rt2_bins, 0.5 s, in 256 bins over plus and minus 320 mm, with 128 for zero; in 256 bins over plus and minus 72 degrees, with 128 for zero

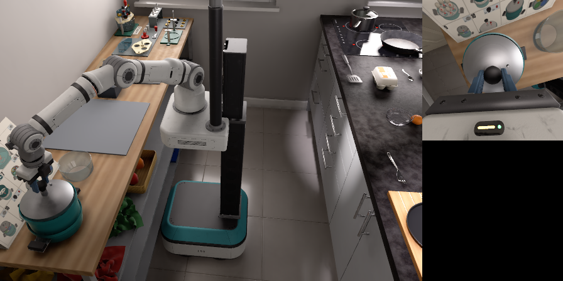R 476 612 219, 18 -5 -98, -25 -97 0, 36. Base. Camera -191 1341 1106, 9 -75 -66, -99 -11 -1

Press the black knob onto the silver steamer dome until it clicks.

0 128 128 123 128 128 128 254 128 128 128
